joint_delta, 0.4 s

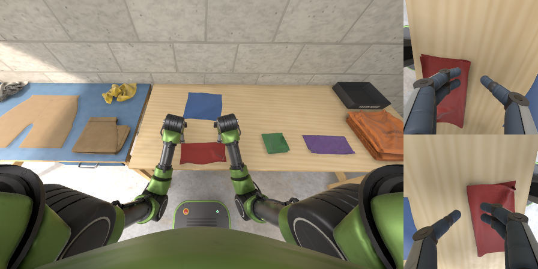R joints -17 6 118 -12 -86 -165, 513 -108 86, -1 0 -100, -100 1 1, 35, tips 0 -27 146, 12 25 146, -12 25 147. L joints -16 5 119 -12 -86 -164, 513 119 85, -1 0 -100, 100 6 -1, 35, tips 0 27 145, 12 -25 147, -12 -25 147. Torso joints 580. Base. Head 0 58. Camera 102 0 771, 53 0 -85, 0 -100 0

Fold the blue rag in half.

R526631317517546487503t500499500i500501500m500501500 L542632317531548469503t500501500i500499500m500499500 B500500500
